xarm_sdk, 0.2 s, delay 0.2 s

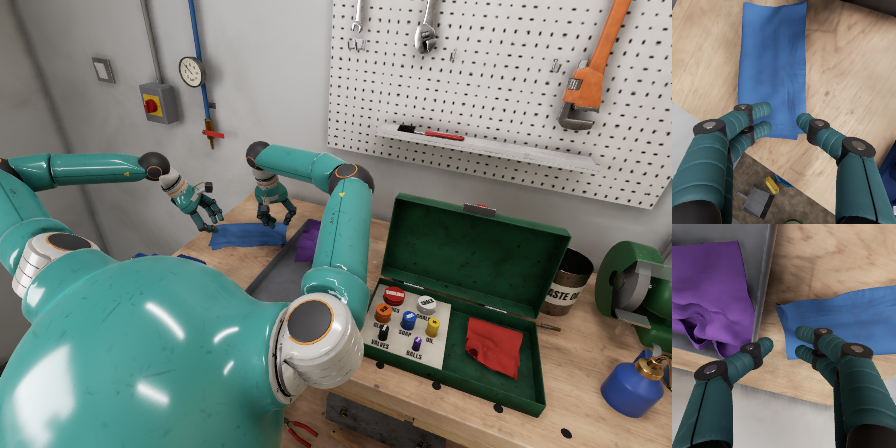R 564 68 84, 24 -7 -97, -25 96 -13, 22, tips 0 -20 145, 12 19 147, -12 19 147. L 493 240 77, 36 -37 -86, -90 -38 -22, 26, tips 0 22 145, 12 -21 147, -12 -21 147. Base. Camera -237 -329 665, 81 22 -55, 30 -95 5
right.set_servo_cartesian([564.4, 67.9, 83.9, -172.6, 12.3, -163.9])
right.set_gripper_position(150)
right.move_thumb(0.0, -20.0, 145.2)
right.move_index(11.5, 19.4, 146.6)
right.move_middle(-11.5, 19.3, 146.7)
left.set_servo_cartesian([493.3, 240.3, 77.2, -165.9, -27.9, -74.0])
left.set_gripper_position(175)
left.move_thumb(0.0, 22.1, 145.5)
left.move_index(11.5, -21.0, 146.7)
left.move_middle(-11.5, -20.9, 146.6)
base.move(0.0, 0.0, 0.0)

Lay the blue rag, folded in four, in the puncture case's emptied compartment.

right.set_servo_cartesian([557.0, 58.2, 96.1, -175.9, 13.3, -161.2])
right.set_gripper_position(183)
right.move_thumb(0.0, -22.2, 145.2)
right.move_index(11.5, 20.9, 146.6)
right.move_middle(-11.5, 21.3, 146.7)
left.set_servo_cartesian([501.2, 238.4, 87.8, -174.5, -25.9, -56.6])
left.set_gripper_position(176)
left.move_thumb(0.0, 22.2, 145.4)
left.move_index(11.5, -21.1, 146.6)
left.move_middle(-11.5, -21.0, 146.6)
base.move(-0.1, -0.1, 0.0)
